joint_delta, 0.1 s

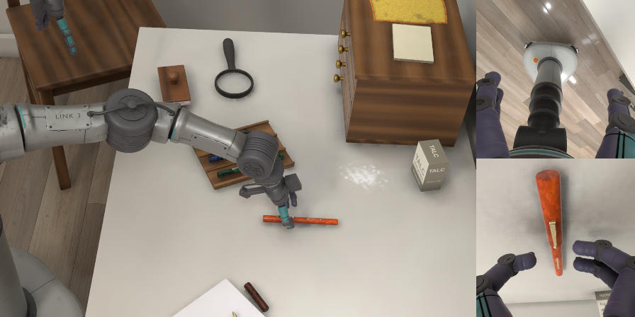R joints 85 20 -73 38 -93 54 74, 422 -506 22, 29 -28 -92, 70 71 0, 27, tips 0 -20 84, 8 18 85, -8 18 85. L joints 123 9 84 93 123 88 -8, 276 -19 218, 0 0 -100, 0 -100 0, 83, tips 0 50 96, 8 -49 97, -8 -49 97. Torso joints 212. Camera -294 -1083 1156, 48 48 -73, 73 -68 3

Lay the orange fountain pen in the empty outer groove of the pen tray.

R487502504491503492507497t500503500i500498499m500498499
